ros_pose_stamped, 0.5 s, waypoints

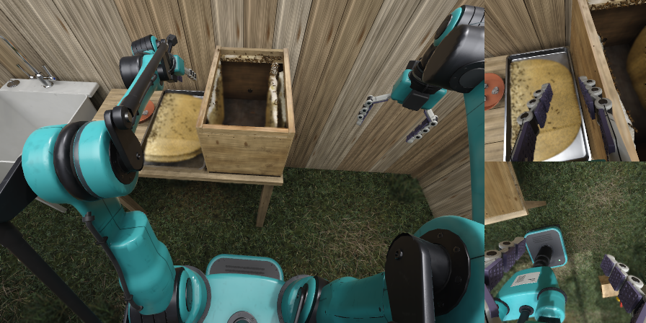R 454 -350 425, 0 0 -100, -42 -91 0, 116. L 747 273 351, 64 -9 -76, 0 -99 12, 47. Camera 44 5 862, 54 4 -84, 7 -100 0
right_pose: {position: {x: 0.4536, y: -0.3500, z: 0.4246}, orientation: {x: -0.976, y: 0.216, z: 0.003, w: 0.000}}
right_gripper: {position: 0.1160}
left_pose: {position: {x: 0.7467, y: 0.2729, z: 0.3512}, orientation: {x: 0.939, y: 0.021, z: 0.339, w: 0.056}}
left_gripper: {position: 0.0466}

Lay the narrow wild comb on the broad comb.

right_pose: {position: {x: 0.4539, y: -0.3504, z: 0.4244}, orientation: {x: -0.976, y: 0.216, z: 0.003, w: 0.001}}
left_pose: {position: {x: 0.7730, y: 0.0722, z: 0.3718}, orientation: {x: 0.938, y: 0.006, z: 0.342, w: 0.060}}
